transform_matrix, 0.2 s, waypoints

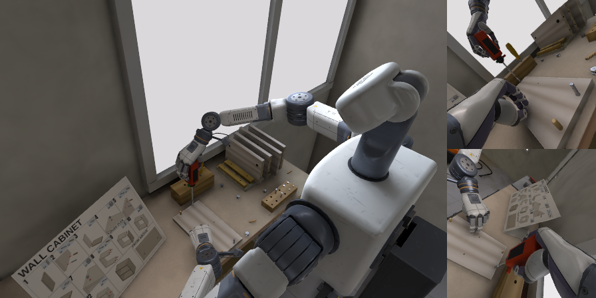R 604 33 202, 0 3 -100, 0 100 3, 36, tips 12 23 124, 21 73 125, 4 75 125, -13 69 121, -28 71 109. L 442 113 33, 37 -22 -90, -78 45 -43, 2, tips 15 -39 124, 24 -56 125, 6 -56 125, -10 -41 66, -21 -39 59. Base. Camera -71 545 1031, 54 -55 -64, -69 -73 4
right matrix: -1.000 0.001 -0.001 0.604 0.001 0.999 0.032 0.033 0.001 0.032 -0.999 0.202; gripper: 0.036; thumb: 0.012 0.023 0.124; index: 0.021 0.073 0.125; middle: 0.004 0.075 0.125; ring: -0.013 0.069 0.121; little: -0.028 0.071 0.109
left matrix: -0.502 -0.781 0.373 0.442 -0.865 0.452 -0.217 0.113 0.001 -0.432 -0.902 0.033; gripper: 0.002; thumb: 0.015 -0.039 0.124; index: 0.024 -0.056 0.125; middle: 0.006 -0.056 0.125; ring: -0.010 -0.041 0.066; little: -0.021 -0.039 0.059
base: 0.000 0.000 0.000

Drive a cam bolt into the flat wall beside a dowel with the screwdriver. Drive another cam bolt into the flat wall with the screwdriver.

right matrix: -1.000 0.001 -0.001 0.605 0.001 0.999 0.032 0.033 0.001 0.032 -0.999 0.200; gripper: 0.021; thumb: 0.017 0.056 0.112; index: 0.020 0.054 0.120; middle: 0.004 0.062 0.121; ring: -0.012 0.069 0.121; little: -0.028 0.072 0.109
left matrix: -0.500 -0.784 0.367 0.441 -0.866 0.453 -0.211 0.115 -0.001 -0.424 -0.906 0.024; gripper: 0.021; thumb: 0.013 -0.020 0.127; ring: -0.010 -0.041 0.065; little: -0.021 -0.039 0.060
